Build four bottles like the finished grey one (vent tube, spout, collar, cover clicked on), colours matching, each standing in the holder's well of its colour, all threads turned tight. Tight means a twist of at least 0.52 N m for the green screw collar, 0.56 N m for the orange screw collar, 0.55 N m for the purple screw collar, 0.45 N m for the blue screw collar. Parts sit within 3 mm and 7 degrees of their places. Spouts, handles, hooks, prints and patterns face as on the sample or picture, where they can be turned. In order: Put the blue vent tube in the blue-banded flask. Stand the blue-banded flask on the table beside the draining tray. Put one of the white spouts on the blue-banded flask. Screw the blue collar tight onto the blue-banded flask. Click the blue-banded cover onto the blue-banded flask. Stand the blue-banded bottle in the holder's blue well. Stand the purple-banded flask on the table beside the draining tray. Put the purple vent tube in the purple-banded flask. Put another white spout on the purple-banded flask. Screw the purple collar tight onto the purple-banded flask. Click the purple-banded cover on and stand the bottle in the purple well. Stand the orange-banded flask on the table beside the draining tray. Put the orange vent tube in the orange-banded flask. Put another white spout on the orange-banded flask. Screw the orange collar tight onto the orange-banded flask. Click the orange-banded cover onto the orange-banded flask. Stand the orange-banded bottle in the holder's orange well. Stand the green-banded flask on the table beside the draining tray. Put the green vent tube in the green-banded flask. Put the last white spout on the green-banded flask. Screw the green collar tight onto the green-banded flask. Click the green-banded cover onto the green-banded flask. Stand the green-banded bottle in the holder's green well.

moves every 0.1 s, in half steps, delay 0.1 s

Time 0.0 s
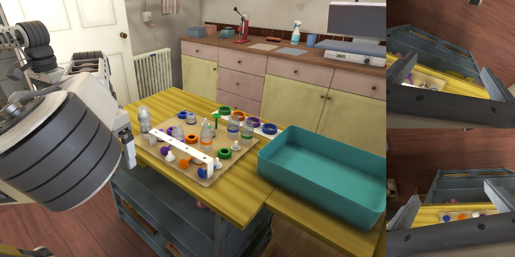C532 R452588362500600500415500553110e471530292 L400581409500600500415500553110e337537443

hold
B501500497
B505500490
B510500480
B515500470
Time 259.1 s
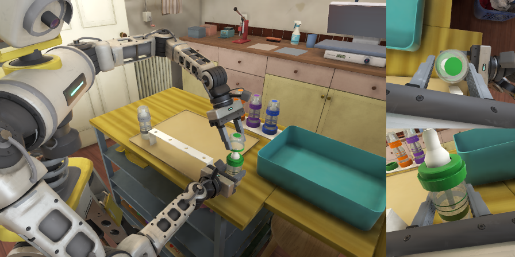C532 R536637406567518572573500432050e459613308 L533609401531588464424501435053e472547477

L501542502
L500540500
L500532500
L500524500
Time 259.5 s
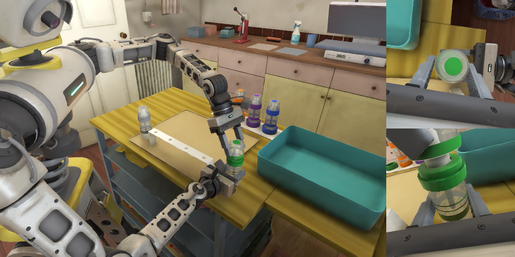C532 R536637406567518572573500432050e459613308 L534617401530588464424499435053e473551476

L502518499
L502516499e504498495
L502516499e502502496
L501522497e502508496
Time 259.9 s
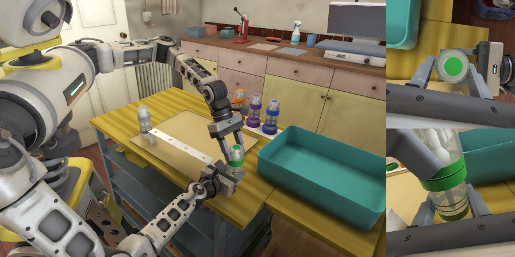C532 R536637406567518572573500432050e459613308 L534620401531588464424500435054e473552476

L501528497e505512493
L502534496
hold
hold
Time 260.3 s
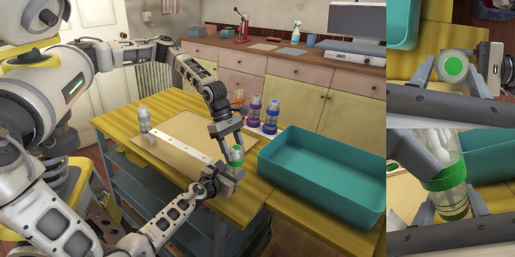C532 R536637405567518572573501432050e458613309 L534621401531587463424500435054e473552475

hold
hold
L498514501
L497502502
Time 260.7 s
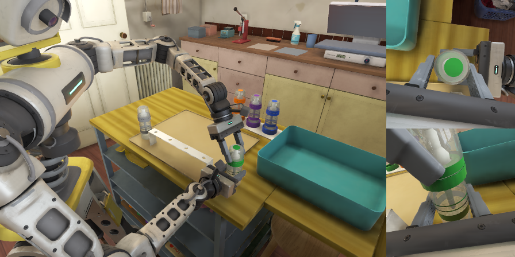C532 R536637405567518572573501432050e458613308 L534621401531587463424500436054e474553475

L497498502
L497494502
hold
L498494501
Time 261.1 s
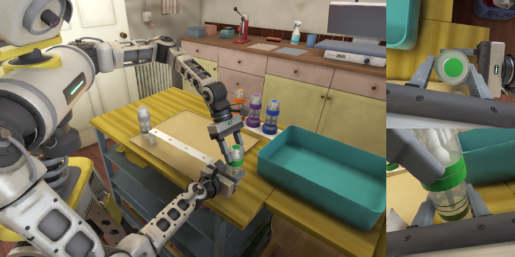C532 R536637406567518572573500432050e458613308 L534621401531588463424500435054e473552476

hold
hold
R500500500500500500500
hold
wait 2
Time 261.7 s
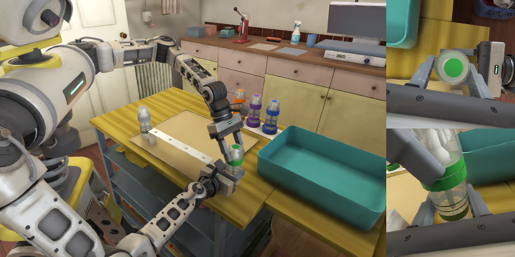C532 R536636406567518572574501432050e459613308 L534621402531588464424500435054e473552476

R502502499500500500522
hold
hold
hold
hold
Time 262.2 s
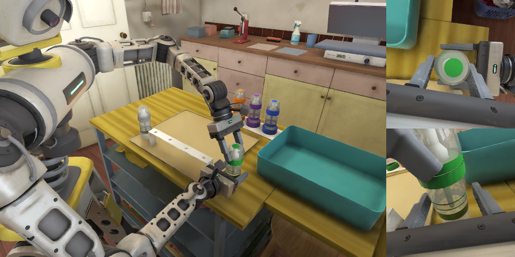C532 R536637406567519572573501432072e458613308 L534621402530588464424499435054e473552476

R492498491497500499500
R481496474 L500500500
R469496458 L499488503
R458494451 L500474507500498500500
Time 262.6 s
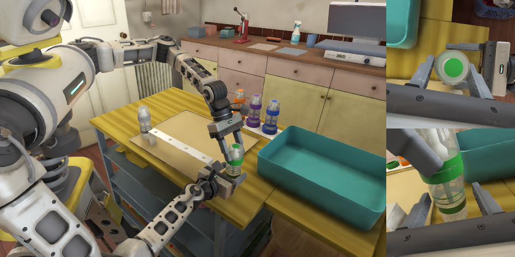C532 R533636402567519572573500432072e458613305 L534621402530588464424499435054e473552476

R461494456 L495470531500492500500
R470494469 L489476562500488500500
R486496483 L486480584500484500500
L485486594500480500500
